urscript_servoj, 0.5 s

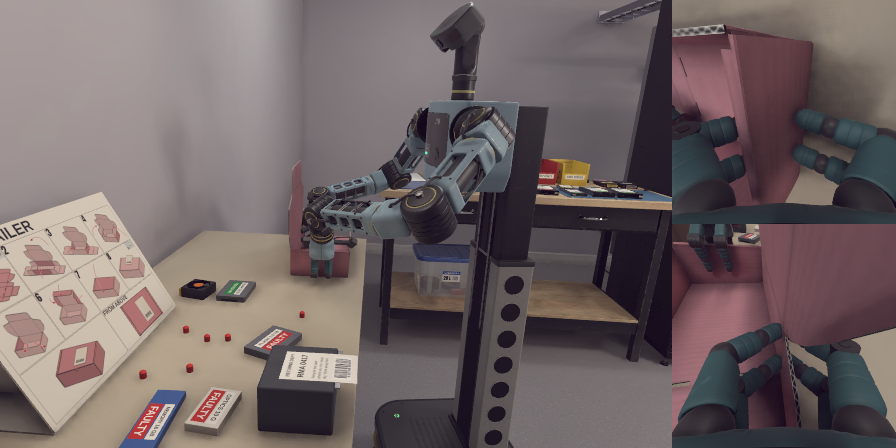R joints 9 46 -26 86 119 -53 -6, 485 -178 51, 32 87 -36, 95 -31 9, 0, tips 18 -7 129, 19 6 128, -19 5 129, -19 -7 128. L joints 46 41 -70 98 81 -61 -51, 424 55 20, -6 -52 -85, 10 85 -52, 15, tips 19 16 107, 19 -15 108, -19 -15 108, -19 16 106. Torso joints 771. Base. Camera 497 1248 464, -9 -96 -25, -100 8 3
servoj([0.1487, 0.8064, -0.4453, 1.5071, 2.0793, -0.9235, -0.0995]) # right
rq_move(255) # right
set_thumb([0.018, -0.007, 0.129]) # right
set_index([0.019, 0.006, 0.128]) # right
set_middle([-0.019, 0.005, 0.129]) # right
set_ring([-0.019, -0.007, 0.128]) # right
servoj([0.7959, 0.7163, -1.2266, 1.7100, 1.4075, -1.0727, -0.8944]) # left
rq_move(221) # left
set_thumb([0.019, 0.016, 0.107]) # left
set_index([0.019, -0.015, 0.108]) # left
set_middle([-0.019, -0.015, 0.108]) # left
set_ring([-0.019, 0.016, 0.106]) # left
set_torso([0.771])
set_base([0.000, 0.000, 0.0000])

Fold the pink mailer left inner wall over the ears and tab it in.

servoj([0.1499, 0.8099, -0.4537, 1.5137, 2.0644, -0.9113, -0.0890]) # right
set_thumb([0.018, 0.003, 0.124]) # right
set_index([0.020, -0.022, 0.107]) # right
set_middle([-0.018, -0.023, 0.108]) # right
set_ring([-0.018, 0.022, 0.105]) # right
servoj([0.9055, 0.7899, -1.1934, 2.0693, 1.2096, -1.2927, -0.0510]) # left
rq_move(132) # left
set_thumb([0.019, 0.034, 0.118]) # left
set_index([0.019, -0.037, 0.119]) # left
set_middle([-0.019, -0.038, 0.119]) # left
set_ring([-0.019, 0.035, 0.118]) # left
set_base([0.000, 0.000, 0.0004])
